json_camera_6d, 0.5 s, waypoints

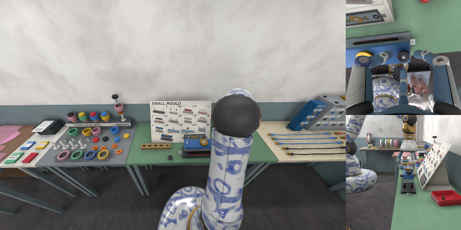R 293 146 696, -1 77 64, 82 37 -44, 53, tips 0 -35 146, 30 17 147, -30 17 147. Base. Camera 702, 0 -76 -65
{"arm": {"position": [0.293, 0.146, 0.696], "rotation": [0.575, -0.523, 0.629, 0.818, 0.374, -0.437], "gripper": 0.053, "thumb": [0.000, -0.035, 0.146], "index": [0.030, 0.017, 0.147], "middle": [-0.030, 0.017, 0.147]}, "base": [0.000, 0.000, 0.000]}

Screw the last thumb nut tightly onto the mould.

{"arm": {"position": [0.198, 0.121, 0.656], "rotation": [-0.226, -0.622, 0.750, 0.974, -0.143, 0.174], "gripper": 0.054, "thumb": [0.000, -0.035, 0.146], "index": [0.030, 0.017, 0.147], "middle": [-0.030, 0.017, 0.147]}, "base": [0.000, 0.000, 0.000]}
